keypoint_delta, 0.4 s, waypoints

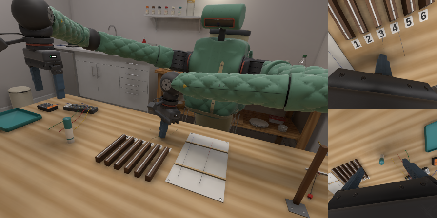R -341 180 512, 0 100 0, -86 0 51, 110. L 19 365 593, -10 99 -5, -55 -1 83, 0. Camera 382, 3 39 92, 100 -7 0

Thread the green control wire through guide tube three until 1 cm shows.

R500500500500500500500500500 L480494500512501502520501510
